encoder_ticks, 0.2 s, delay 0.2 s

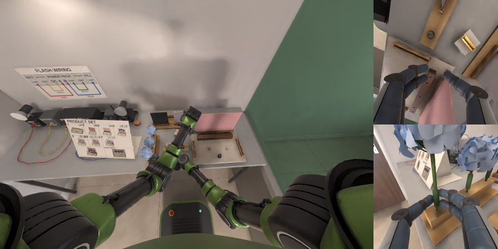R joints -35 2 72 86 -64 -4, 433 217 857, 48 84 -24, 87 -50 0, 7, tips 0 -11 145, 12 13 146, -12 13 146. L joints -31 28 79 -26 -82 -130, 603 -56 936, -6 -7 -100, 94 33 -8, 29, tips 0 24 146, 12 -22 146, -12 -22 146. Torso joints 672. Base. Camera 108 -5 1669, 60 -4 -80, -6 -100 0
1647,2075,2864,3027,1320,2005,7,0,-11,145,12,13,146,-12,13,146,1692,2367,2948,1756,1113,567,29,0,24,146,12,-22,146,-12,-22,146,672,0,0,2048

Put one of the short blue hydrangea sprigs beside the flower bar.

1647,2073,2878,3022,1320,2018,0,0,1,139,12,3,143,-12,5,143,1704,2365,2956,1769,1099,581,29,0,24,145,12,-23,146,-12,-22,146,672,0,0,2048
